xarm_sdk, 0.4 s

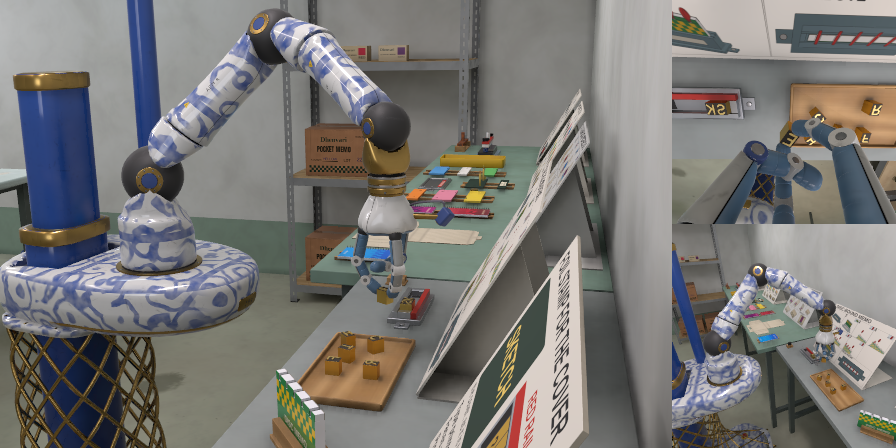R 539 -42 93, 1 0 -100, -36 -93 0, 28, tips 0 28 103, 17 9 146, -17 9 146. Base. Camera 945 -1113 467, -41 88 -23, 91 42 -2
arm.set_servo_cartesian([538.7, -42.2, 92.6, -179.9, -0.7, -21.3])
arm.set_gripper_position(167)
arm.move_thumb(0.0, 28.1, 102.6)
arm.move_index(16.7, 9.2, 146.1)
arm.move_middle(-16.6, 8.6, 146.1)
base.move(0.0, 0.0, 0.0)

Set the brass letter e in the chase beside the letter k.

arm.set_servo_cartesian([530.1, 67.1, 74.2, -179.9, -0.6, 1.1])
arm.set_gripper_position(79)
arm.move_thumb(0.0, 28.0, 102.6)
arm.move_index(12.0, 8.4, 144.2)
arm.move_middle(-11.8, 8.1, 144.2)
base.move(0.0, -0.1, 0.0)
